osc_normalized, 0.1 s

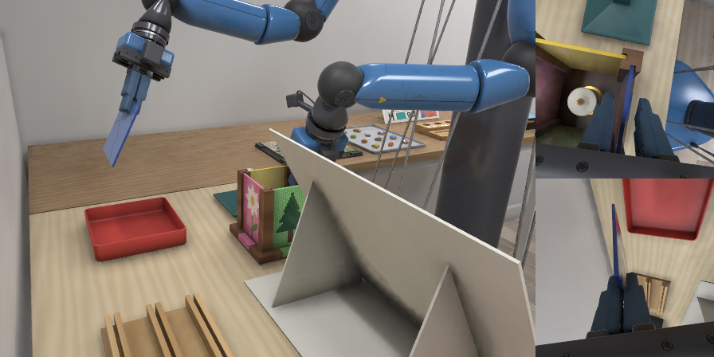R 664 -25 262, 33 43 -84, -87 -21 -45, 7. L 354 61 123, 7 -44 -90, -99 -17 0, 26. Base. Camera 668 826 442, -28 -89 -36, -96 29 3

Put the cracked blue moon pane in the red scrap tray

[0.000, 0.000, 0.000, 0.000, 0.000, 0.000, 1.00, 0.002, 0.008, 0.053, 0.000, 0.000, 0.000, 0.44, 0.000, 0.000, 0.000]
